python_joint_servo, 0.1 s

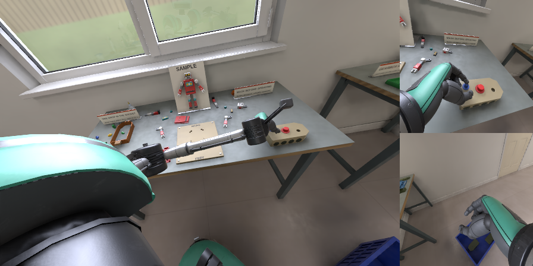R joints 45 99 -36 126 39 -74 145, 526 -469 193, 69 4 -72, 5 -100 0, 16, tips 15 25 124, 15 69 126, 7 43 74, -10 40 66, -21 39 60. L joints 44 36 -46 111 2 -71 118, 624 118 70, 55 -48 -68, -66 -75 0, 9, tips 15 -29 124, 15 -65 125, 7 -43 73, -10 -40 65, -22 -39 58. Torso joints 168. Base. Head 40 34. Camera 164 57 464, 49 53 -69, 63 -76 -14
right.servo_j([0.777, 1.722, -0.620, 2.192, 0.678, -1.285, 2.532])
right.gripper.move(0.016)
right.move_thumb(0.015, 0.025, 0.124)
right.move_index(0.015, 0.069, 0.126)
right.move_middle(0.007, 0.043, 0.074)
right.move_ring(-0.010, 0.040, 0.066)
right.move_little(-0.021, 0.039, 0.060)
left.servo_j([0.775, 0.636, -0.799, 1.946, 0.030, -1.245, 2.064])
left.gripper.move(0.009)
left.move_thumb(0.015, -0.029, 0.124)
left.move_index(0.015, -0.065, 0.125)
left.move_middle(0.007, -0.043, 0.073)
left.move_ring(-0.010, -0.040, 0.065)
left.move_little(-0.022, -0.039, 0.058)
torso.move(0.168)
base.move(0.000, 0.000, 0.000)
head.move(0.700, 0.600)

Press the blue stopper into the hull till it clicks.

right.move_index(0.015, 0.068, 0.126)
right.move_little(-0.022, 0.039, 0.059)
left.servo_j([0.766, 0.633, -0.803, 1.937, 0.018, -1.233, 2.071])
left.gripper.move(0.010)
left.move_index(0.015, -0.064, 0.125)
left.move_middle(0.007, -0.043, 0.074)
left.move_ring(-0.010, -0.041, 0.066)
left.move_little(-0.022, -0.040, 0.059)
